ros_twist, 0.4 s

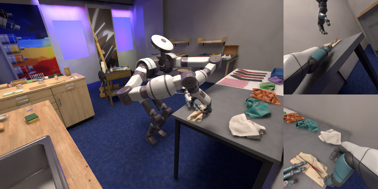R 747 -300 936, -37 29 -89, 92 25 -30, 66, tips 21 15 153, 30 101 155, 5 101 155. L 597 -106 750, 37 -21 -91, -79 45 -42, 35, tips 73 -128 92, 38 -177 119, 6 -189 126. Base. Camera 1107 -1068 1407, -72 57 -41, 65 76 -8

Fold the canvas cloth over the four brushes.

right_twist: {linear: {x: 0.000, y: 0.000, z: 0.000}, angular: {x: 0.00, y: 0.00, z: 0.00}}
right_gripper: {position: 0.065}
right_thumb: {thumb_x: 0.000, thumb_y: 0.000, thumb_z: 0.000}
right_index: {index_x: 0.000, index_y: 0.000, index_z: 0.000}
right_middle: {middle_x: 0.000, middle_y: 0.000, middle_z: 0.000}
left_twist: {linear: {x: 0.015, y: 0.002, z: -0.011}, angular: {x: 0.00, y: 0.00, z: 0.00}}
left_gripper: {position: 0.035}
left_thumb: {thumb_x: 0.000, thumb_y: 0.000, thumb_z: 0.000}
left_index: {index_x: 0.000, index_y: 0.000, index_z: 0.000}
left_middle: {middle_x: 0.000, middle_y: 0.000, middle_z: 0.000}
cmd_vel: {linear: {x: 0.000, y: 0.000}, angular: {z: 0.000}}
